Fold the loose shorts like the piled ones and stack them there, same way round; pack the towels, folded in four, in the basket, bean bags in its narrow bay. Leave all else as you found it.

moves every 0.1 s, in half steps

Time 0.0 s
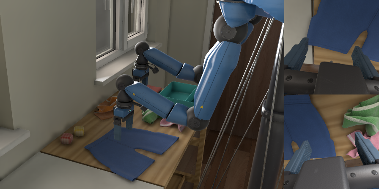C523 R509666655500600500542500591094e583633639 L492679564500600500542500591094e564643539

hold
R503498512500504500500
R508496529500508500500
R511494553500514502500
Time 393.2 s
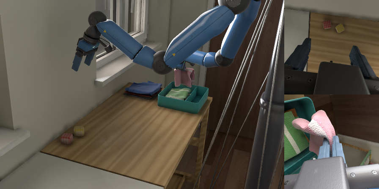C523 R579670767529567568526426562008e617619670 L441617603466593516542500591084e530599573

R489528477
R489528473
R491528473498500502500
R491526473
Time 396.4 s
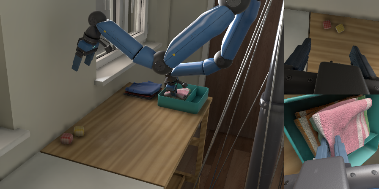C523 R563698731523582553532442575016e614619664 L441617603466593516542500591084e530599573

hold
R502498498500500500516
R502496498
R500494498500500500510
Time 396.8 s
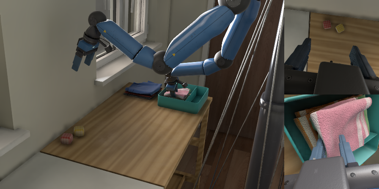C523 R563698731523582553532442575032e614619664 L441617603466593516542500591084e530599573

R498492498
R498492496
R499490494
R499488492
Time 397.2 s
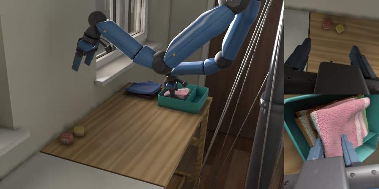C523 R563696730523582553532442575040e615619663 L441617603466593516542500591084e530599573

R497484490498500500500
R494478487496500502503
R494474487492500503500
R494472487490500503506
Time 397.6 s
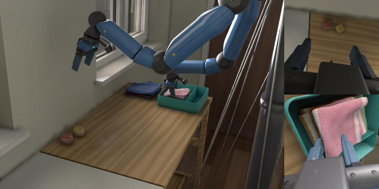C523 R562692728522583551533444576040e617620662 L441617603466593516542500591084e530599573

R494464485485500506500
R494454483481500508509
R497446488481500508500
R499446494485500506503
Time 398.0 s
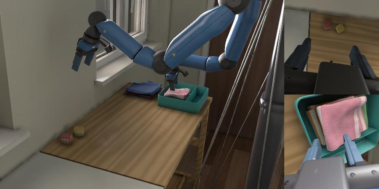C523 R561682724516591539535457583049e620620661 L441617603466593516542500591084e530599573

R501446496485500506500
R503444494485500506503
R505444493487500506500
R507446493487500506500
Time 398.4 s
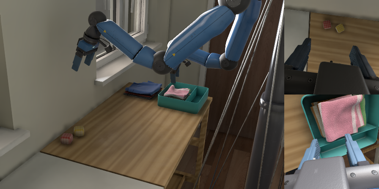C523 R561671723512595530537468587055e620621662 L441617603466593516542500591084e530599573

R507456495488502503500
R506468497490502503500
R502484500
R500494500
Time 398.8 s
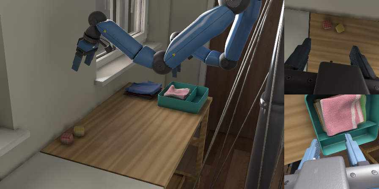C523 R562662722509597522538476589055e620620663 L441617603466593516542500591084e530599573

hold
hold
R488488502500498502503 L496496501500498500500
R472472504501498506505 L492494503500496498497
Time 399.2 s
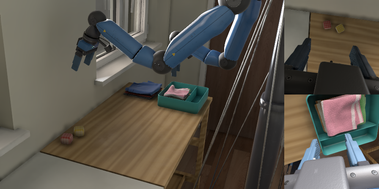C523 R560660722508597522538476589056e619620663 L441617603466593516541500591084e529599573

R456454506501498510500 L488494503498492496500
R444442507502498514503 L482492504498490496500
R438438508500498514500 L480492505499490496500
R437438508500496514503 L482490504499490496497
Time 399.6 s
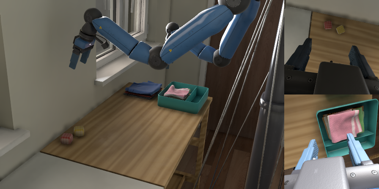C523 R548648724498597523539479590066e613618667 L437615604468594512535499594078e525594575

R437438508502496514500 L484490504499488496500
R438438508502496514503 L482490504498488498500
R439438510500496516500 L482492504498490498500
R437440510496496517500 L482490504499490496497
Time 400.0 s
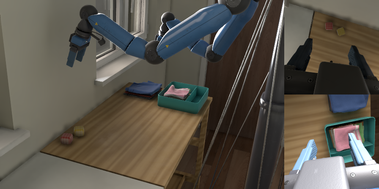C523 R534634726486596523538484591069e603614673 L433613605470595509527500596075e522590577

R435442510496496515500 L482490504499490496500
R435442510496496515505 L482490504499490496500
R435440510496496517500 L482492504499488496500
R437440512498496516503 L484492504498488496496
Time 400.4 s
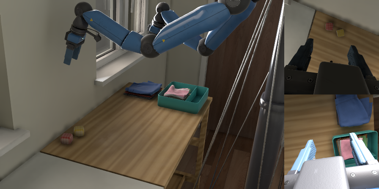C523 R519621728475595520537491593077e593608679 L429612606472596505518500598071e517584578

R437442512498494516500 L484490504498490496500
R437444512496494517500 L484490504500490498500
R449454511498496512500 L486492502500492498500
R465466507499498508500 L490494501500494498500
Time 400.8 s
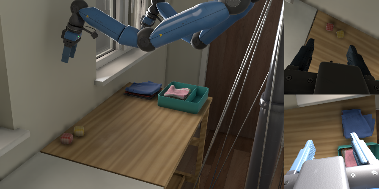C523 R507610731465592517534496594077e585600684 L426610606474597503512500599071e514578580

R482482502
R494494501 L500498500
R500500500500500502500
R502498500
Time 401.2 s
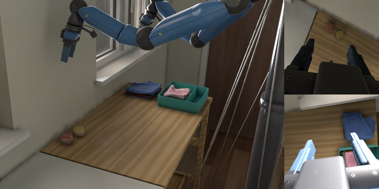C523 R505609731463591517534497594077e583599685 L425610606474597503511500599071e513576580

hold
hold
hold
R500502498 L500502500
R500506498e500506500 L500506500e500506500
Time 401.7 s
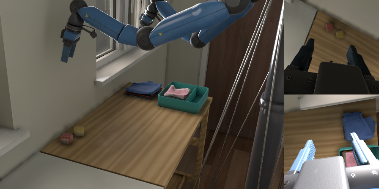C523 R505609731463591517534497594077e583599685 L425610607474597503511500599071e513576580

R502514500e500514500 L502512500e500514500
R502520500e500522502 L502520500e500522500
R500528500e500528502 L500528500e500530500
R500534500e498536502 L500536500e500536500
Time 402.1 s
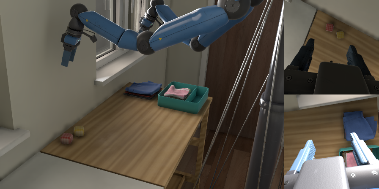C523 R506615731463591517534497594077e584604685 L425616607474597503511500599071e513581580

R500540500e500540500 L500540498e500540500
R500546500e502542500 L500546498e500542500
R500550500e504544498 L500550500e502544500
R502544500e502542500 L502544500e500542500
